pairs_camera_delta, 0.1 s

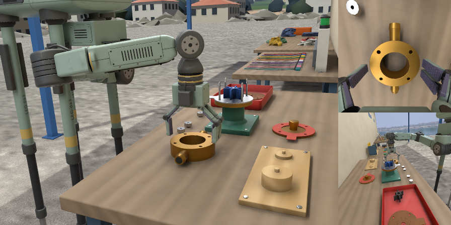R 62 67 843, 5 96 29, 90 8 -42, 120. Base. Camera 350, -5 -96 -29

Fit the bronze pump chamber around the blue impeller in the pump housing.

position x=+0 y=+2 z=+0 | base forward=+0 left=+0 turn_left=+0.0
